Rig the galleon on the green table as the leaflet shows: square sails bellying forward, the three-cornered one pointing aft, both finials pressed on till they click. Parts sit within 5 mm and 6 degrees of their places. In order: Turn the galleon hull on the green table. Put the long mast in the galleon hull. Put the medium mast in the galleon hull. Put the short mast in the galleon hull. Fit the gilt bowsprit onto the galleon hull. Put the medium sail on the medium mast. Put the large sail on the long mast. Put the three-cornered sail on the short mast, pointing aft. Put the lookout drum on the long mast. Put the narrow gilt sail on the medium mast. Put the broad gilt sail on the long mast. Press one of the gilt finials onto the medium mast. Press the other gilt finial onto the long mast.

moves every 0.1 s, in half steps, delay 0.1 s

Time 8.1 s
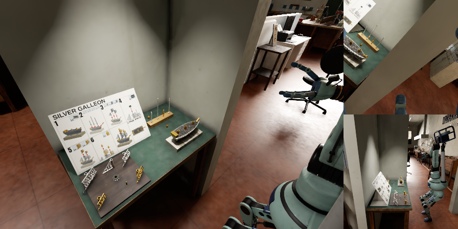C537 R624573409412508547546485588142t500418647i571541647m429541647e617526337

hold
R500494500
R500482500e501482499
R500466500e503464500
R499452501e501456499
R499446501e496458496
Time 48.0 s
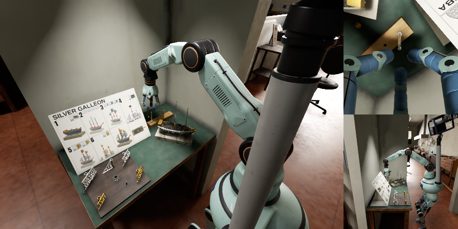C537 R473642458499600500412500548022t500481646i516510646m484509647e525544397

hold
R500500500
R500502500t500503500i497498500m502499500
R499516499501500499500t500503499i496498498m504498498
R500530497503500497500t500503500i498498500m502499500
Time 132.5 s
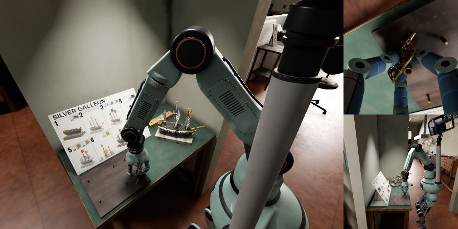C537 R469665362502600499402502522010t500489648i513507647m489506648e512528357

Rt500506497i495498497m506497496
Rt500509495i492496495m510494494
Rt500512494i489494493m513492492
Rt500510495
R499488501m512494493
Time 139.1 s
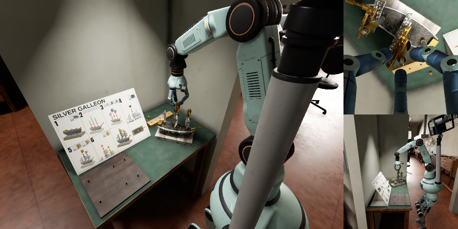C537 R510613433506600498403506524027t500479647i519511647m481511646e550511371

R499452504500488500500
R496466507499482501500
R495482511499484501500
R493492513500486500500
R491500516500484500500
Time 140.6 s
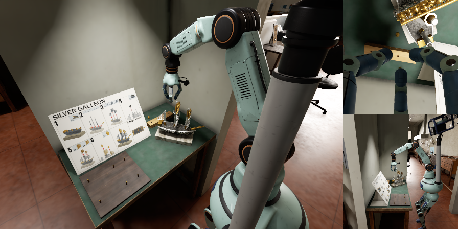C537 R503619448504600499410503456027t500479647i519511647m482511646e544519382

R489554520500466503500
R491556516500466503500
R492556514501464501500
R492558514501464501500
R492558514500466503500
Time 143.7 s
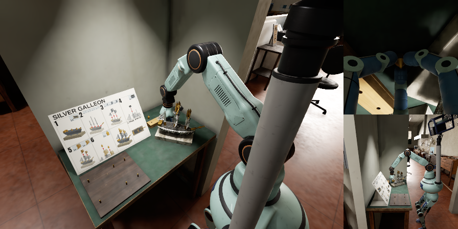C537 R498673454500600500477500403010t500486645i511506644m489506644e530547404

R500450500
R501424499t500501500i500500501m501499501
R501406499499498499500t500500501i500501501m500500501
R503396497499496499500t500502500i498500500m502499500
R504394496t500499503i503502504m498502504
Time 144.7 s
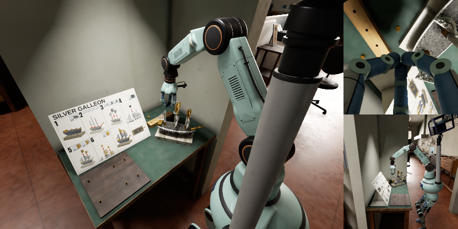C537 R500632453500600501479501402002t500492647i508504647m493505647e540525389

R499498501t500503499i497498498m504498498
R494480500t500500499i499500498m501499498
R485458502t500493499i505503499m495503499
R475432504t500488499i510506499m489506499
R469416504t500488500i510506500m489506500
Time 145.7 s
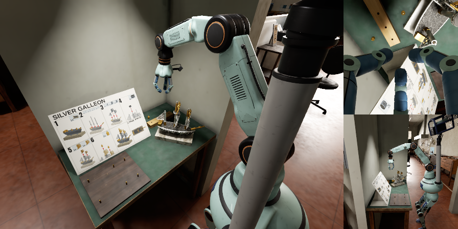C537 R492610455500600501479501402026t500479647i518510646m482510647e540523386

R519590504
R518602501500502500500
R516606501
R513606498
R510606495500502500500
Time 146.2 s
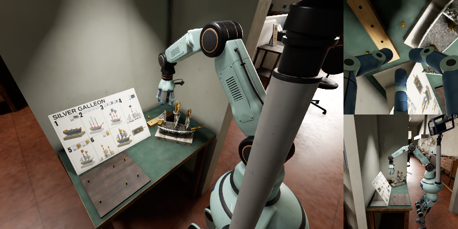C537 R497634456500600500479500402026t500479647i518511646m482511647e538529392

R505606494
R503600494501502501500
R503580494501502501500
R501556496
R501530499
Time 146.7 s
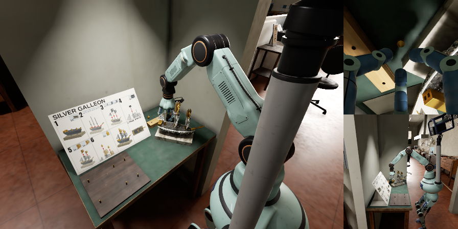C537 R498661455500600500477500403026t500479647i518511646m482511647e533540400

R500510500
hold
hold
R500520500t500504500i497498500m504498500
R497540500t500503499i497498499m504498499
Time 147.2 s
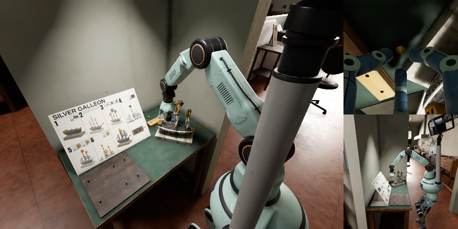C537 R498665455500600500477500403026t500479647i518511646m482511647e532543402

R497542500t500507497i492495496m509495496
R500532500t500503499i498499499m503498499
R500518500t500506498i494496497m507496497
Rt500498501i502501501m499501501
Rt500502499i497498499m504498498
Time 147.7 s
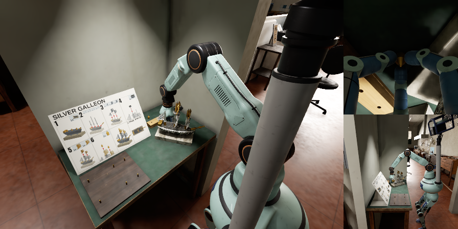C537 R498673455500600500477500403013t500486645i513507644m488507645e530547404

Rt500503499i496498499m504498498
Rt500505498i494497498m506496497
Rt500508496i490494494m510494494
R500496500t500509495i489494493m511493493
R500476500t500510495i488493493m512493493
R500450500t500505498i494496497m506497497
R501424499500498500500t500503499i496497498m503499499
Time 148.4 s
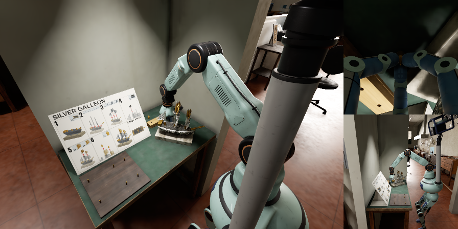C537 R498671455500600500477500403004t500489643i509505643m493504643e531546403

R501404499i494496497m504498498
R503396497499498499500t500505498m506497497
R504394496499498499500i493495496
R507394496499496499500t500506498i492495496m507497497
R510394493t500507497i490494494m508496496
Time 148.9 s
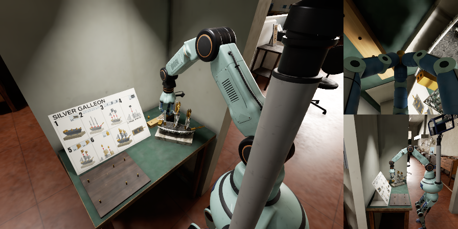C537 R498646454500600500479500402004t500489644i509505644m493504643e536532394

R511394488500498500500t500508496i489493493m509495495
R512394487500496500500
R518396484
R523398481499498499500i488493493
R530404474499498499500
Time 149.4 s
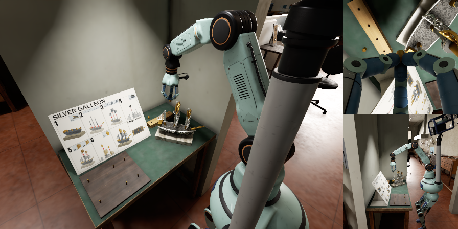C537 R502617451500600501481501402003t500490644i509505644m494504643e544519383

R538410465499496499500
R548430455499496499500
R556454449499496499500
R562492446
R560526447500496500500
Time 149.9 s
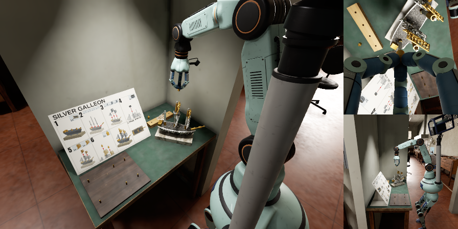C537 R513596440500600500485500401003t500490644i509505644m493504643e555509368

R549556456
R537574466499498499500
R521568481499498499500
R508550494i488492492m509496496
R503526497
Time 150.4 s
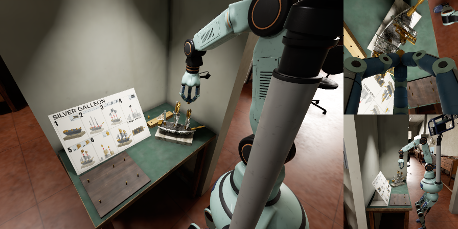C537 R525610429500600500487500401003t500490644i509505644m493504643e559506361

R501508499
hold
hold
R501504499499500504500t500506498i492496496m508495495
R503508497497500509500i491496495m508495494
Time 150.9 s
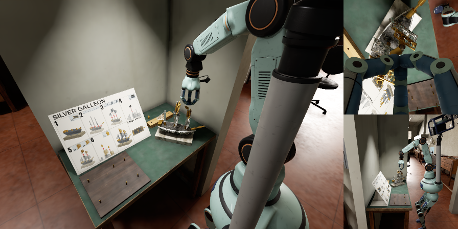C537 R525613429500600500487500401000t500492643i506502642m496502643e559506362

R503508500t500498503i502502504m499501503
R500508500t500499503
R500510500499500501500t500501502i500501503
R500510500t500504501i497499501m503498501
Rt500505500i495498500m503498500
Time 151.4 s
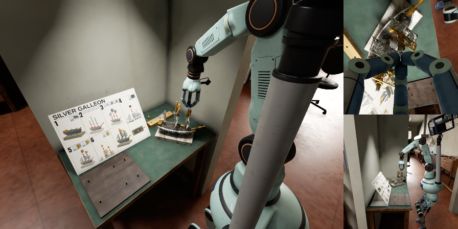C537 R525616429496600499487498401002t500490647i509504647m494504647e559506363

Rt500504498i495498497m504497497
Rt500505497i493497496m506496496
R500488500t500503498i495498497m504497497
R500466500t500495499i503502499m497501499
R499440499500502500500t500487500i511507500m488506500
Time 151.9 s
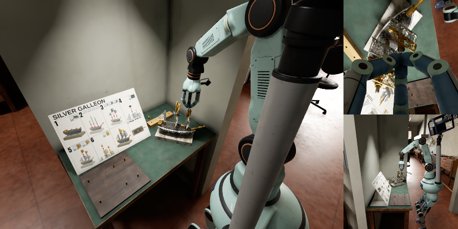C537 R525614429496600499487498401000t500492647i507504647m494504647e560506362

R497420497499506499500t500485500i513508500m486508500
R496406502496512499500t500488500
R496400507493518496500t500494500m493504500
R498406517491524495500
R499424527490528493500
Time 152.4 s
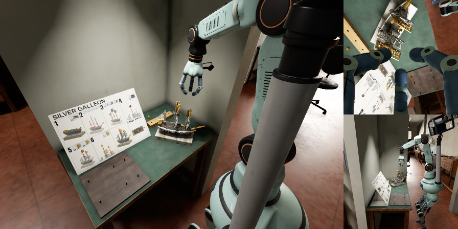C537 R525591429497600496477496403030t500476647i520511647m480511647e562504357

R500448530491526495500
R501472528493522496500
R502490527493520496500
R502500527494520495500
R501508528493522493500
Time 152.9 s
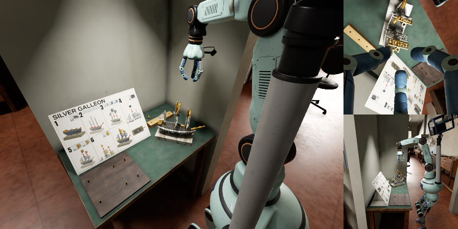C537 R525581436500599490457491410032t500476647i520512647m480512646e560506363

R502518530493524493500
R502528530493528490500
R502532530493532490500
R501536528494534489500
R501540525493534488500
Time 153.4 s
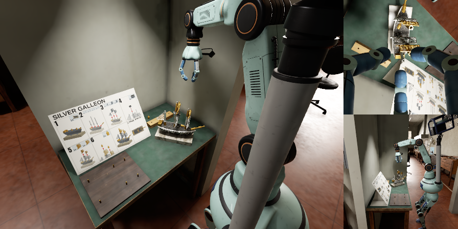C537 R526586443504598482436489424032t500476647i520512647m480512646e556511375

R501542520493532488500
R502542518493532488500
R501540517494532486500
R500542514494534486500
R499542513494532486500
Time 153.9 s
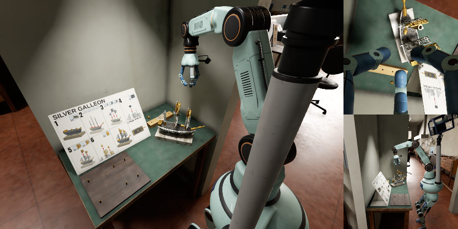C537 R527597449509596474414494449032t500476647i520512647m480512646e552519386

R500542511495532485500
R499542510495532485500
R499540510495532485500
R500542508497532483500
R499540507497530483500
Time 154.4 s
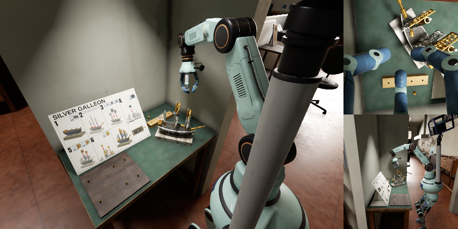C537 R527608452513593465403505477032t500476647i520512647m480512646e549527396

R499540504495530482500
R499538504495530482500
R499538504497530480500
R497538503497530480500
R499538501497530480500
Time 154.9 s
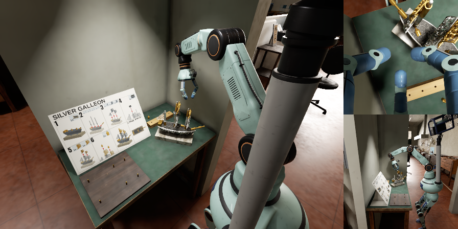C537 R526620453518588456403523508032t500476647i520512647m480512646e545537405

R499536501498530479500
R499536499498530479500
R499536499498528479500
R499534499498528479500
R497534500499528477500
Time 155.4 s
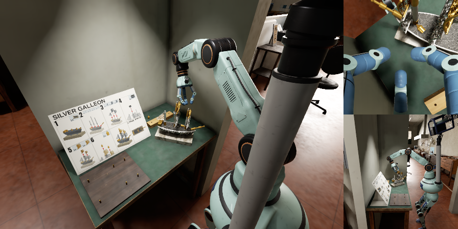C537 R526629453521583449414540531032t500476647i520512647m480512646e543545409

R499534499499526477500
R497534497499526477500
R497532497499528475500
R498532496499528475500
R498532496499526475500
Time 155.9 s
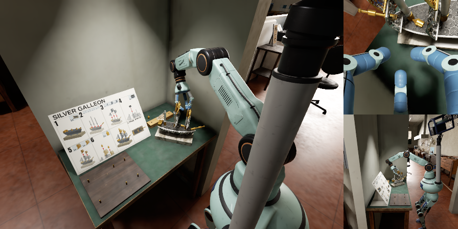C537 R526638452525577441438560552032t500476647i520512647m480512646e540557415

R498530496499524475500
R496530496501524476500
R496528496501522476500
R498526493501518479500
R497524489501512487500
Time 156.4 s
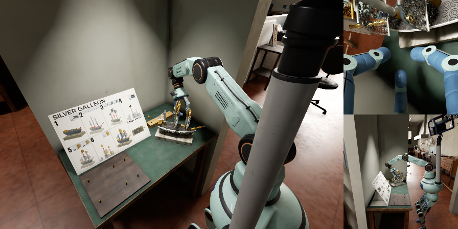C537 R525646451528571435464570561032t500476647i520512647m480512646e538566418

R497516489500506494500
hold
hold
hold
Rt500503500i501501500m499501500
Rt500507498
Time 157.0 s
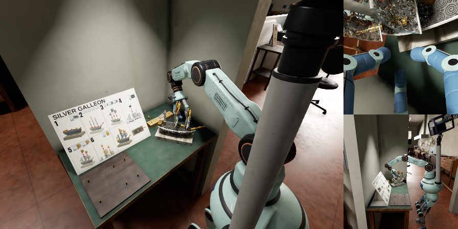C537 R524649449529569434472572563031t500477647i520512647m479512646e538568419

Rt500508497
Rt500508496
Rt500508496
Rt500508496
Rt500508496
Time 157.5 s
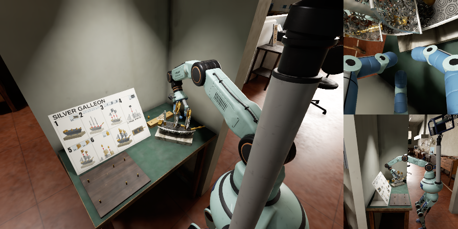C537 R524649449529569434472572563025t500488642i521513647m479513647e538568419

Rt500507495
Rt500507495
Rt500507495
Rt500507495
Rt500507495
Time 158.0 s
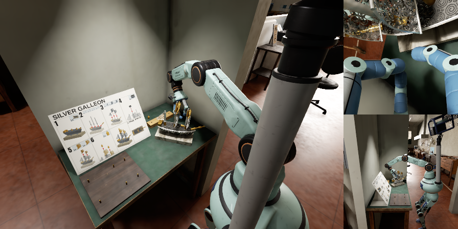C537 R524649449529569434472572563018t500499635i521513647m479513647e538568419

Rt500506495
Rt500505496
Rt500505496
Rt500506494
Rt500505496
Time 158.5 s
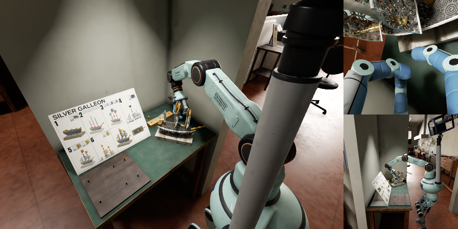C537 R524649449529569434472572563022t500508628i521513647m479513647e538568419

Rt500505496
Rt500505496
Rt500505496
Rt500505496
Rt500505496
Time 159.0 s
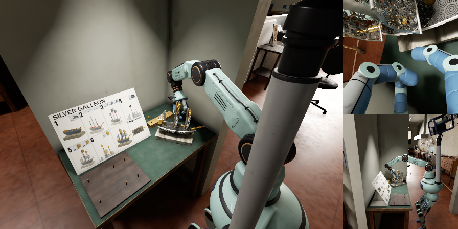C537 R524649449529569434472572563028t500517621i521513647m479513647e538568419

Rt500504495
Rt500504495
Rt500504495
Rt500504495
Rt500504495
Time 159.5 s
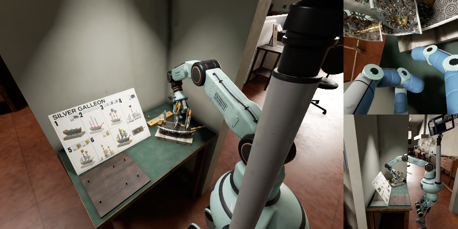C537 R524649449529569434472572563032t500522615i521513647m479513647e538568419

Rt500504495
R497504494499502499500t500504495
R492508485497506497500t500503495
R491508480494508497500t500502496
R491506480496510499500t500501495
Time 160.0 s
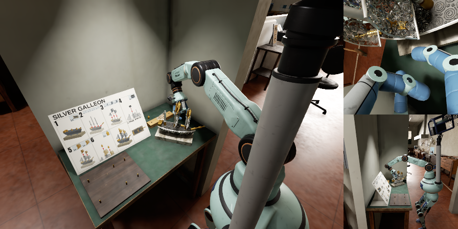C537 R523650447528568432475574563036t500528607i521513647m479513647e537568418

R494504480496510499500t500500497
R497500480494508497500t500500498
R497500480493508499500t500500499
R495502479493510499500t500500499
R497500480496510499500
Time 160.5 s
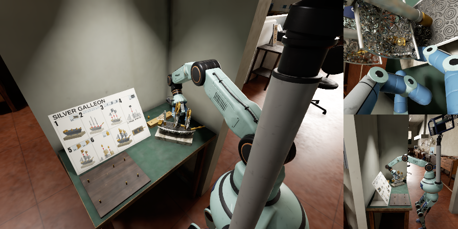C537 R522651441523564426481577561036t500529603i521513647m479513647e537568418

R498500482496510499500
R498500485497510500500
R498502487497510500500
R498500487499510499500
R500502489500510500500t500500499
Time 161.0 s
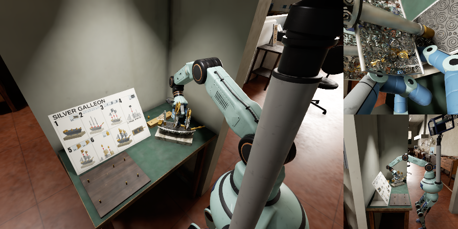C537 R521651437516561422487579560036t500528602i521513647m479513647e538565418

R500500492
R500500497
Rt500500501
hold
hold
R500500497503504500500
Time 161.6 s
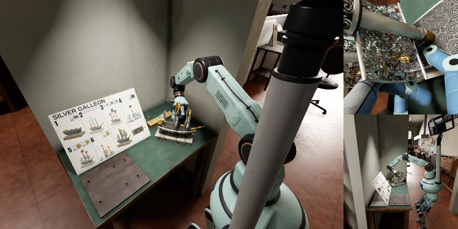C537 R520651435514561422489579560036t500528602i521513647m479513647e539563418

R500502492503508500500t500500499
R501504490503508500500
R501506493503506500500
R500504494501504501500t500500501
Rt500500501
